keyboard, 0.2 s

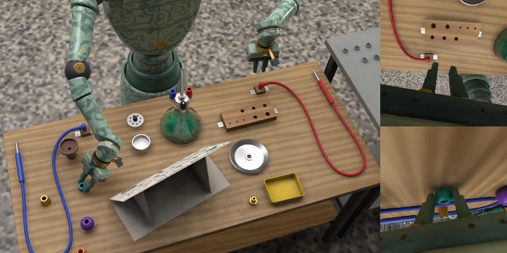R -345 1697 839, -51 78 -36, 58 0 -82, 34. L 309 1467 1226, 0 100 0, -99 0 -13, 22. Base. Camera 1719, 3 84 55, 100 -3 0

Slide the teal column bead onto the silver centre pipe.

R> x5
